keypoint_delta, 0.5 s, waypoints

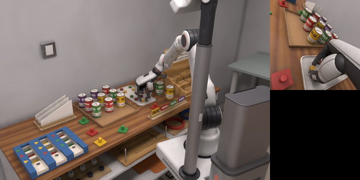R 52 793 1504, -3 100 1, -100 -3 1, 8, tips 21 44 177, 22 85 179, 9 62 106, -14 57 94, -30 56 85. Base. Camera 820, 0 44 90, 100 0 0

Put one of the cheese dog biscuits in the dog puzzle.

R498489492491500499507500499t500505499i500495499m500500494r500500495l500501495 B500500500
